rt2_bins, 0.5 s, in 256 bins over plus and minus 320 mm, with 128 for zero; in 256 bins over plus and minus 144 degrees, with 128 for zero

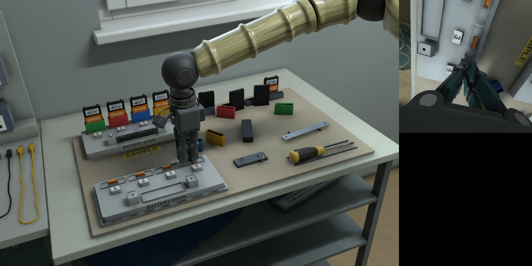R 759 3 67, 0 0 -100, 94 -33 0, 5. Base. Camera 71 503 667, 66 -52 -54, -64 -76 -5

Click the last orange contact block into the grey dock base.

0 128 128 124 128 128 128 255 128 128 128
